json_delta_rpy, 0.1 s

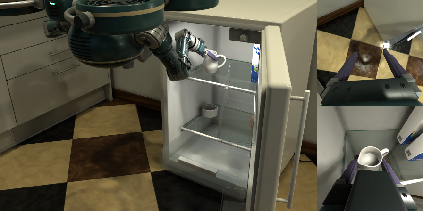R 537 -136 602, 78 -17 -60, -21 -98 0, 63. L 363 339 542, 28 -36 -89, -43 -87 21, 80. Camera -920 -927 1149, 71 55 -44, 59 -80 -4

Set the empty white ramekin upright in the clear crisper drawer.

{"right": {"position": {"x": -17.4, "y": -4.3, "z": 1.3}, "rotation": {"roll": 0.0, "pitch": -0.4, "yaw": 1.6}, "grip": 0.66}, "left": {"position": {"x": 0.0, "y": 0.1, "z": 0.0}}}
